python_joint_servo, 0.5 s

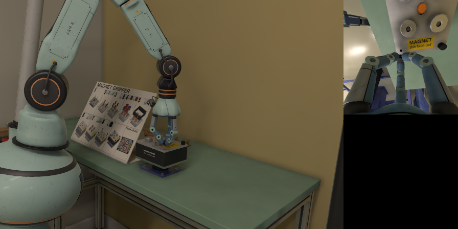R joints 12 9 129 4 34 3, 338 -72 140, 0 0 -100, 95 -31 0, 8, tips 0 -13 146, 10 5 146, -11 6 146. Torso joints 268. Base. Camera -120 -1060 472, 42 88 -22, 90 -43 5
arm.servo_j([0.206, 0.163, 2.249, 0.061, 0.586, 0.056])
arm.gripper.move(0.008)
arm.move_thumb(0.000, -0.013, 0.146)
arm.move_index(0.010, 0.005, 0.146)
arm.move_middle(-0.011, 0.006, 0.146)
torso.move(0.268)
base.move(0.000, 0.000, 0.000)

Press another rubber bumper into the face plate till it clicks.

arm.servo_j([0.184, 0.180, 2.263, 0.038, 0.542, 0.103])
arm.gripper.move(0.000)
arm.move_thumb(0.000, 0.002, 0.137)
arm.move_index(-0.009, -0.005, 0.133)
arm.move_middle(0.007, -0.004, 0.134)
